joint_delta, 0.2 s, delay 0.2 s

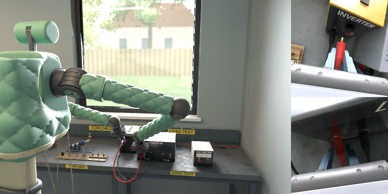R joints 53 72 -96 115 -150 42 -118, 609 -417 56, 45 8 -89, 17 -99 0, 35. L joints 65 7 -100 99 -147 80 -66, 644 -251 137, 48 -10 -87, 17 -96 20, 21. Torso joints 897. Base. Camera -908 -941 762, 94 30 -16, 31 -95 0

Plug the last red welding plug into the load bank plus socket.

R512566506557526500471500 L484472490434490465490479 B500500500
